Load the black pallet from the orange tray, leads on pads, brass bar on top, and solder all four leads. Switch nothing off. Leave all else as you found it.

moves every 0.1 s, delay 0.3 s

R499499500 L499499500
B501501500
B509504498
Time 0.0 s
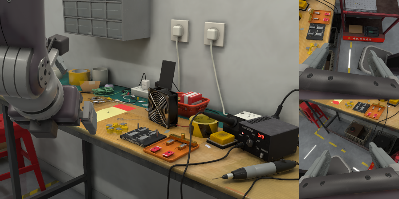C517 R461559400501561579600502497094e459454354 L429560500555571455428511431094e388453509

B520509496
B533515493
R503501504 B543520491
B550524490
B554526489
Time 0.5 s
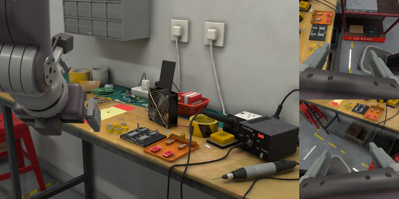C517 R464558404502561579600502496094e461454358 L432559503555571455428512432094e391453512

B555526489
B552524490
L499499498 B546521491
B538518492
B527513494
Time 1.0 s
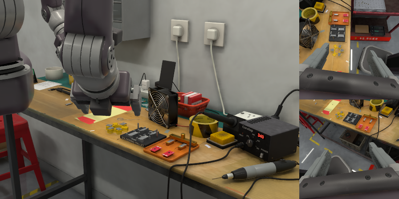C517 R484559430505561579600502492094e479454384 L456560531552571452425511435094e416453542

B515507497
hold
hold
hold
hold
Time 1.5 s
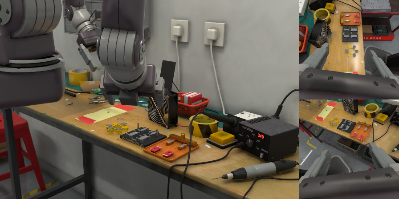C517 R492559440507561579599502490094e485454393 L466560541551571451424511436094e426453552

hold
hold
hold
hold
hold
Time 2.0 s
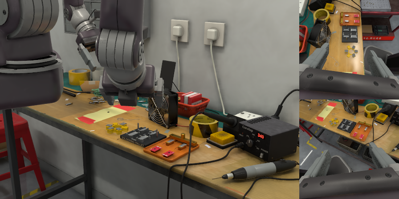C517 R491559439506561579599502490094e486454393 L466560540551571451424511436094e426453552

hold
hold
hold
R506501502498502502497 L500500498501504499500
R515503505496505505489 L501501495503508498496
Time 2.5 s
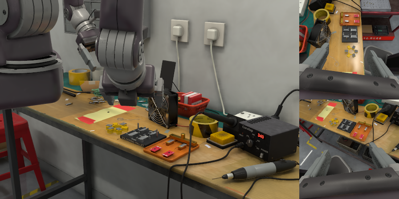C517 R491559439507561579599502490094e486454393 L466560540551571451424511436094e426453552

R528506509493511508500 L503504491506516497500
R539509512491516511491 L504506488508523496496
R546510514491519512500 L506508485510530494500
R550510514491521511490 L506509482511536492496
R551509514493522510500 L506509481512538491500
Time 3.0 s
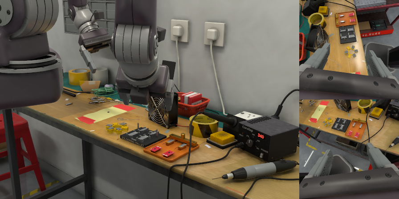C517 R500561442509568573597510479074e488453399 L467561537545572447414518452086e429454552

R551509515495524509491 L505509482512539491496
R550509515496525508500 L505510483511539491500
R550508515497525507492 L505510484510539491496
R549507515500525506500 L505510485509539491500
R545507514501524505497 L506510487509539491496
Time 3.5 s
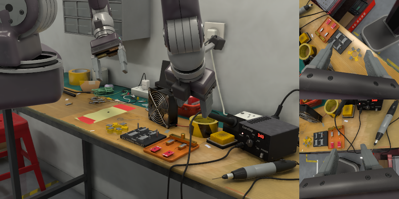C517 R530568451520581555574525437055e497455418 L471567527514581443412536530078e443457543

R533505510501518504500 L507510487508539491500
R520502505501511502500 L507510487508539491496
R509500502501506500500 L507510488508539491500
L508509488507539492495
L510509489507539492500
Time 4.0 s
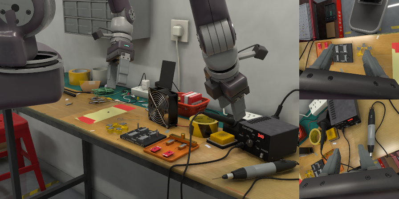C517 R551572457530583547545531416044e503461426 L475573520489589456464537585066e454460531

L511509489507540492496
L512508488507540493500
L513507488507540493496
R499499500 L513507488507540493500
L514506487507539493496
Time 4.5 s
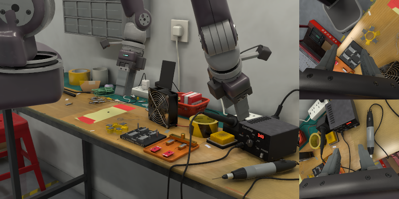C517 R552572457532583546543531415044e503461426 L481579514479596482539525589057e461462517

L515505486507540494500
L515505485507540495495
L516504484508540495500
L517503483508540494496
L518502481509540494500
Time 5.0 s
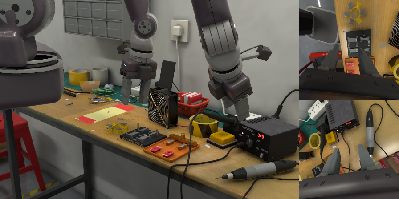C517 R552572457532583546543531415044e503461426 L489582507485599508589510545044e464464504

L517501480510540494496
L517500478510540494500
L516500478510538495497
Re500501500 L514507480509532495500e501511479
L510517485507523496500
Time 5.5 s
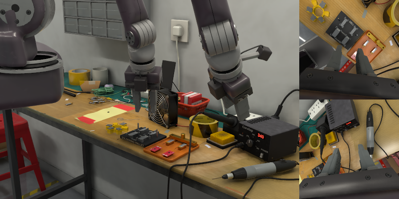C517 R552572457531583546543531415044e503461426 L498584496509596528596499471036e463466488

L505527492504513498500
L501533498501505499500
L499529501500501499500
L498521502
L498511502
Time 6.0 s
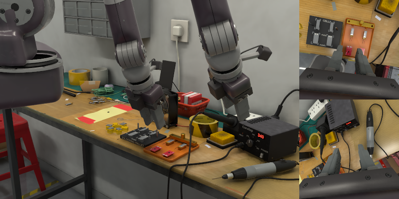C517 R552572457531583546543531415044e503461426 L505595487528591531573501432033e465478477

hold
hold
hold
hold
hold
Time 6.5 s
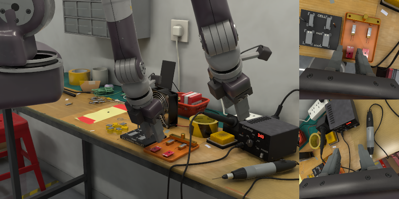C517 R552572457531583546543531415044e503461426 L504601488528591531573500432033e466483477

R498498500 L498498501
hold
hold
hold
hold
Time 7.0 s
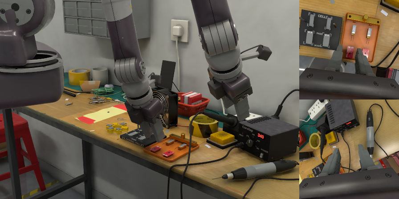C517 R551572457531583546543531415044e503461426 L504600488528591531574500432033e466483477

hold
hold
R498499501
hold
hold
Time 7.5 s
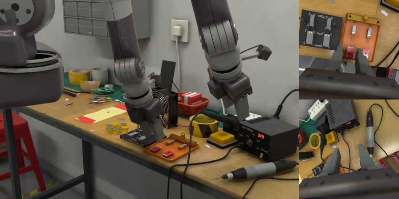C517 R551572457531583546543531415044e503461426 L504600488528591531574500432033e466483477

hold
hold
hold
hold
hold
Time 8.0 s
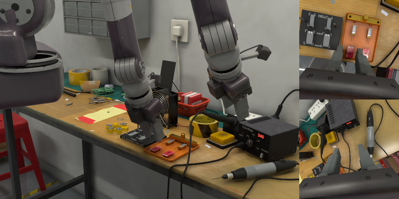C517 R551572457531583546543531415044e503461426 L504600488528591531574500432033e466483477

hold
hold
hold
hold
hold
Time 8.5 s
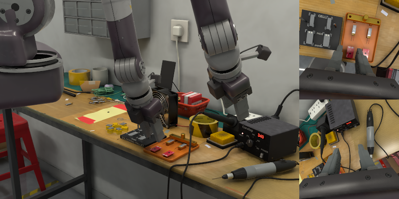C517 R551572457531583546543531415044e503461426 L504600488528591531574500432033e466483477

hold
hold
hold
hold
hold
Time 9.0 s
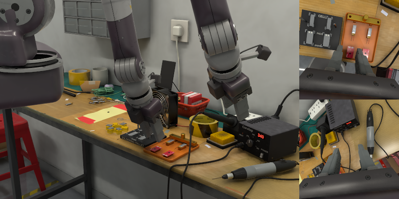C517 R551572457531583546543531415044e503461426 L504600488528591531574500432033e466483477

hold
hold
hold
hold
hold
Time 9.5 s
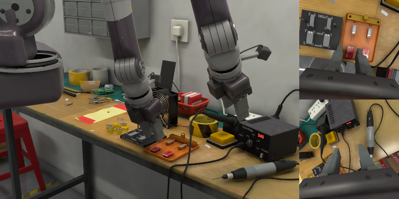C517 R551572457531583546543531415044e503461426 L504600488528591531574500432033e466483477

L499500501
L500504500
L502509500500500500497
L503512500
L503513500
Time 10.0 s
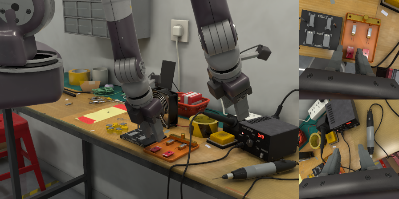C517 R551572457531583546543531415044e503461426 L504601488528591531574500432033e467484477

L502511500
L500508500
hold
hold
L499499501
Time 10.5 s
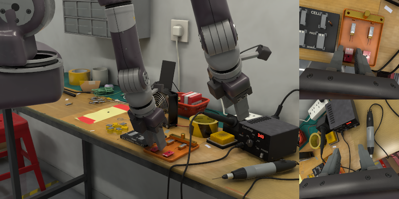C517 R551572457531583546543531415044e503461426 L506607488528591531574501432030e468489477

hold
L499499500500500500487
L499499500
hold
hold
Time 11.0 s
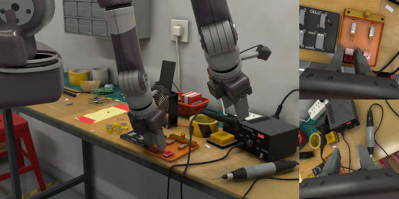C517 R551572457531583546543531415044e503461426 L506608488528591531574500432029e468490477

hold
hold
L499492500
L498485502
L491483511
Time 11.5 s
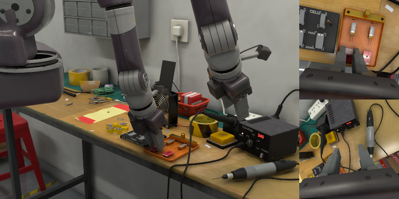C517 R551572457531583546543531415044e503461426 L506608488528591531574501432019e468490477

L483486521
L477492530
L472498536
L470501538
L472501535e495498525
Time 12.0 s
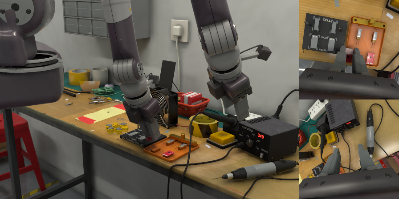C517 R551572457531583546543531415044e503461426 L502601494528591531574500432019e467484480

L480503524
L490506512
L496505505
hold
hold
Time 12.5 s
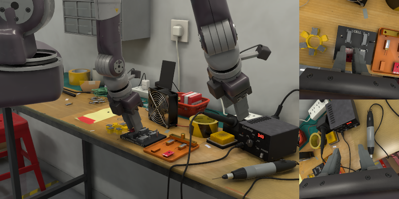C517 R551572457531583546543531415044e503461426 L489603511528591531574500432019e463482493

hold
L500501501500499500500
L501503501
L501504501
L500504500
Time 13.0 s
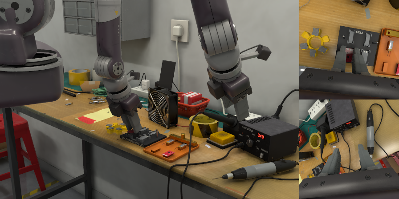C517 R551572457531583546543531415044e503461426 L489604511528591531574500433019e463484494

L499503500
L498502500
L497502501
L496502502
L495502503
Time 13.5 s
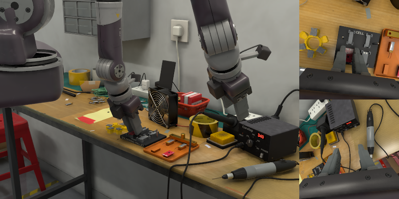C517 R551572457532583546543531415044e503461426 L490606511528591532574500433019e464485494

L494502503
L495501501
L495501499
L495501498
L496501497
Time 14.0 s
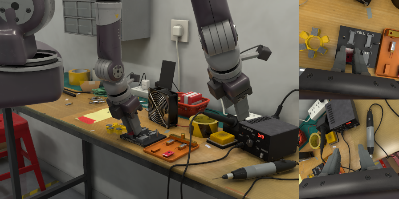C517 R551572457531583546543531415044e503461426 L489606512529591531574500433019e463485494

hold
L496500498500500500505
hold
hold
hold
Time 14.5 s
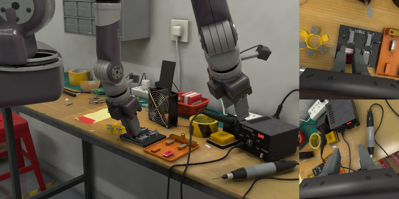C517 R551572457531583546543531415044e503461426 L488606511528590532574500433025e463486493

hold
hold
L499493500
L500485499
L503479496499500501500
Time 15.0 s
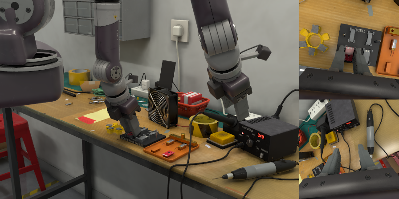C517 R551572457531583546543531415044e503461426 L488606511528590532574500433025e463486493

L507478491499500501503
L516486481499500501500
L525495471498500502504
L529500466497500502500
L530501465497500502500
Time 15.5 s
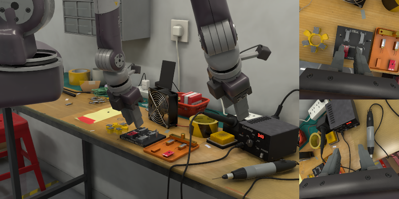C517 R551572457532583546543531415044e503461426 L492597506528591531574500433028e463477490

L529500465497500502500
L529500466497501502503
L527502469
L522506474498500501500
L512510485
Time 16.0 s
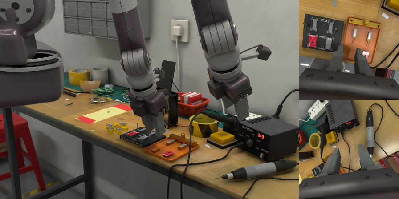C517 R551572457532583546543531415044e503461426 L508598487523594526574501433033e469480480

L503512496
L500508501
L499502501
hold
hold
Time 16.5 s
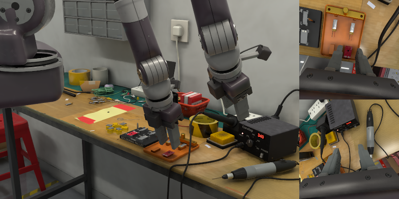C517 R551572457531583546543531415044e503461426 L515603480522594525574501433033e471488476

hold
L499505501499500500497
L498511501
L498512501
L499510501
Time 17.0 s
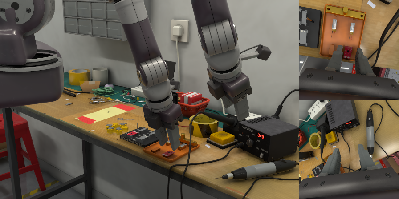C517 R551572457531583546543531415044e503461426 L515603480522594525574500433031e471488476

hold
L499501500
hold
hold
L498499500500500500487
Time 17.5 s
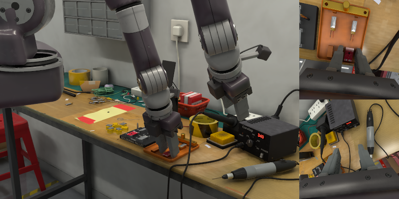C517 R551572457531583546543531415044e503461426 L514609480522595524574500433030e472492476

hold
L499499501
hold
hold
hold
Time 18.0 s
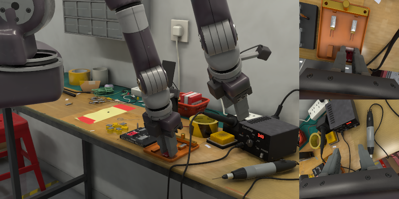C517 R551572457531583546543531415044e503461426 L514609480521595524574500433019e472492476

L499490500
L498482500
L497480502499495499500
L495482505496487499500
L491490509492476499500
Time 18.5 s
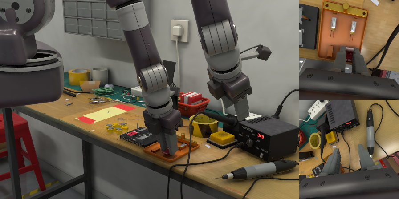C517 R551572457531583546543531415044e503461426 L514605480522595524574500433019e471489476

L489497512489467498500
L488501514488461498500
L488501514488460499500
L487501513489460500500
L487501512490460501500
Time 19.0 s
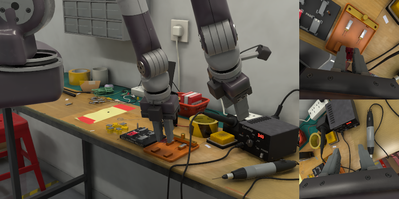C517 R551572457531583546543531415044e503461426 L511601484515597519594491468019e471483481

L487501511491459502500
L487501510492459503500
L487501509492459504500
L488500509493459505500
L489499509495459506500
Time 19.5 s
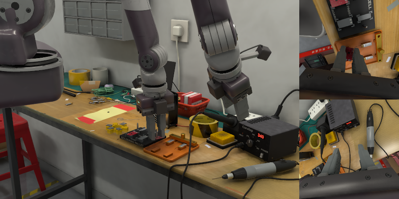C517 R551572457531583546543531415044e503461426 L504602491503600506585494552019e473482492

L490499508496459507500
L490499507496460508500
L490500508496460509500
L491500508498460510500
L493499508499460511500
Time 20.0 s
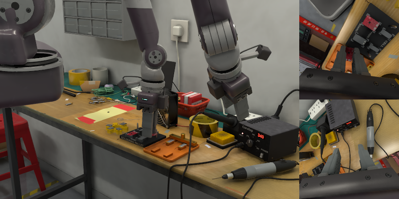C517 R551572457531583546543531415044e503461426 L499602495492599493524509597019e474482500

L493498508500460511500
L494498508501462512500
L495499506501467511500
L496500505501473509500
L497504504500482505500
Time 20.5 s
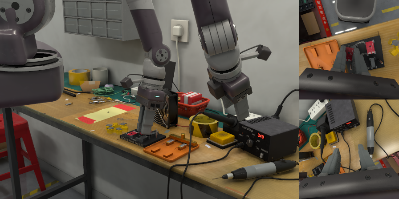C517 R551572457531583546543531415044e503461426 L495602499482597482455508589019e474484507

L497508502500492502500
L498506501500498501500
hold
hold
hold
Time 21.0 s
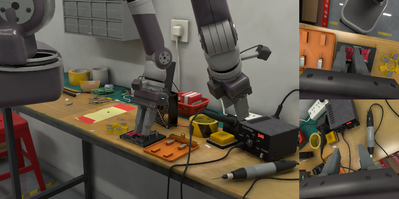C517 R551572457531583546543531415044e503461426 L494604501478594476426500567019e475488511

L497501499500499500500
L496503499
L497504500500499499500
L499504500
L499503500
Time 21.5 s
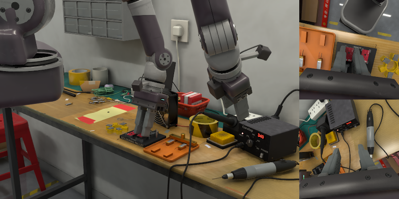C517 R551572457531583546543531415044e503461426 L494605501478594475426500567019e475489511

hold
L500501499
L501501498
L502501498500500500500
L502501498
